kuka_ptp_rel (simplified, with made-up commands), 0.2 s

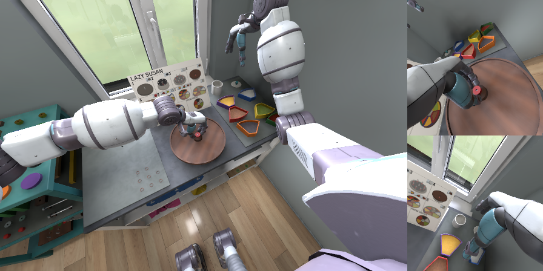R joints 68 32 -1 96 33 -99 4, 808 -437 323, -1 0 -100, 100 0 -1, 119, tips 21 -14 152, 30 130 154, 6 130 155. L joints 99 28 -96 109 59 -47 19, 586 -140 92, -1 1 -100, -34 94 1, 28, tips 21 -34 153, 34 -82 155, 9 -82 155. Torso joints 437. Base. Head -22 56. Camera 202 -25 673, 51 -20 -83, -37 -93 0

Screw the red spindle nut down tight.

R: PTP_REL {A1 0.02, A2 -0.01, A3 -0.03, A4 0.07, A5 -0.03, A6 -0.05, A7 0.04}
L: PTP_REL {A1 -4.63, A2 -0.51, A3 3.60, A4 3.46, A5 -14.60, A6 -10.26, A7 20.78}
L: GRIP(28.1)
